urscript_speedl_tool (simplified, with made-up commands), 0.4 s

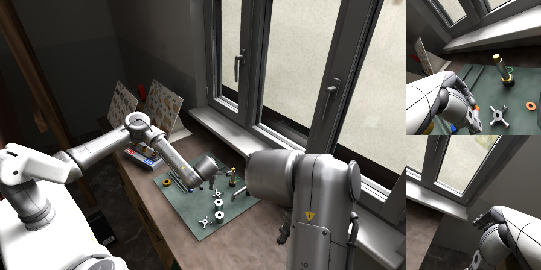R 194 466 308, 0 100 1, 96 0 27, 104, tips 9 -10 133, 25 112 135, 7 113 135, -11 113 131. L -6 832 789, 0 100 0, 3 0 -100, 1, tips 18 -38 123, 19 -64 125, 7 -48 74, -11 -44 65. Base. Camera 1690, -3 57 82, 100 5 0

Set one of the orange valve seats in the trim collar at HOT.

right: speedl(in_tool([0.000, 0.000, 0.000, 0.00, 0.00, 0.00]), a=5)
right: rq_move(0)
right: set_thumb([0.000, 0.000, 0.000])
right: set_index([0.000, 0.000, 0.000])
right: set_middle([0.000, 0.000, 0.000])
right: set_ring([0.000, 0.000, 0.000])
left: speedl(in_tool([-0.197, -0.126, -0.014, 0.00, 0.01, 0.23]), a=5)
left: rq_move(255)
left: set_thumb([0.000, -0.004, -0.001])
left: set_index([0.001, 0.005, -0.003])
left: set_middle([0.000, 0.000, -0.007])
left: set_ring([0.000, -0.002, -0.007])
set_base([0.000, 0.000, 0.000])
